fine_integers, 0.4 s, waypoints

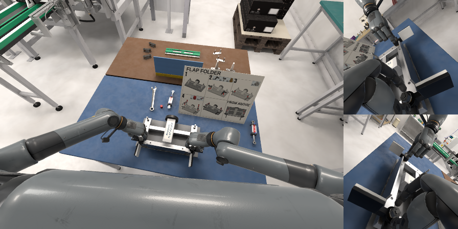R 331 -90 87, 3 5 -100, 25 97 5, 11, tips 16 27 124, 25 66 125, 6 44 74, -13 40 66. L 363 188 86, 0 -4 -100, -4 100 -4, 10, tips 17 -28 123, 25 -66 125, 6 -43 74, -13 -41 66. Base. Head 4 60. Camera 117 4 777, 50 3 -87, 7 -100 0
33097,-8986,8684,3893,30890,768,1093,1631,2717,12381,2518,6561,12533,560,4358,7427,-1309,4001,6642,36279,18802,8608,680,-31380,688,1010,1681,-2788,12320,2521,-6561,12454,560,-4336,7424,-1314,-4051,6632,0,0,0,686,10478

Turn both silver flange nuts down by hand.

33067,-8935,8666,-6813,30721,779,1071,1634,2730,12381,2511,6554,12534,560,4376,7476,-1319,4030,6589,36127,18898,8645,10852,-29695,833,1046,1714,-2791,12317,2490,-6570,12452,560,-4336,7524,-1322,-4050,6642,-4,0,0,693,10475
